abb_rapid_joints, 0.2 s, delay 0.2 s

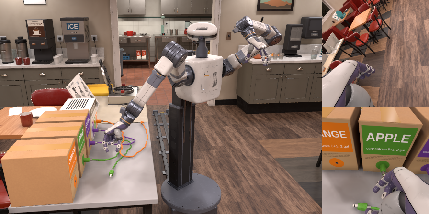R joints -48 146 -66 114 -20 -15 -64, 177 -731 119, 40 -31 -86, -78 -62 -14, 21, tips 15 22 124, 15 73 125, 6 44 74, -10 40 66, -21 39 59. L joints 134 30 -80 112 -79 100 -96, 397 51 473, 0 0 -100, -100 0 0, 96, tips 15 12 123, 21 -106 124, 4 -106 125, -13 -107 122, -28 -104 102. Torso joints 674. Base. Camera 1227 -1285 739, -73 59 -33, 63 78 0
T_ROB_R: MoveAbsJ [-48.1,145.7,-66.3,114.1,-19.7,-15.4,-64.0], vmax, fine, tool0;
T_ROB_R: g_MoveTo 21.5;
T_ROB_R: Set_thumb [14.8,21.7,123.9];
T_ROB_R: Set_index [15.3,72.8,125.4];
T_ROB_R: Set_middle [6.1,43.6,73.8];
T_ROB_R: Set_ring [-10.0,39.9,66.2];
T_ROB_R: Set_little [-21.2,39.4,59.4];
T_ROB_L: MoveAbsJ [134.0,29.8,-79.8,112.3,-79.1,100.2,-96.0], vmax, fine, tool0;
T_ROB_L: g_MoveTo 96.0;
T_ROB_L: Set_thumb [15.0,12.0,123.1];
T_ROB_L: Set_index [21.1,-105.7,124.2];
T_ROB_L: Set_middle [4.0,-106.2,125.3];
T_ROB_L: Set_ring [-12.6,-106.9,121.5];
T_ROB_L: Set_little [-28.2,-104.4,102.2];
Set_torso [674.2];
Set_base [0.0,0.0,0.0];

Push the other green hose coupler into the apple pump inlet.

T_ROB_R: MoveAbsJ [-57.9,145.2,-59.5,116.5,-6.2,-29.1,-81.1], vmax, fine, tool0;
T_ROB_R: g_MoveTo 21.1;
T_ROB_R: Set_thumb [15.0,21.8,123.9];
T_ROB_R: Set_index [15.2,72.2,125.4];
T_ROB_R: Set_middle [6.6,43.2,73.9];
T_ROB_R: Set_ring [-10.0,39.8,66.3];
T_ROB_R: Set_little [-21.0,39.5,59.4];
T_ROB_L: MoveAbsJ [134.0,29.7,-79.8,112.2,-79.0,100.3,-96.0], vmax, fine, tool0;
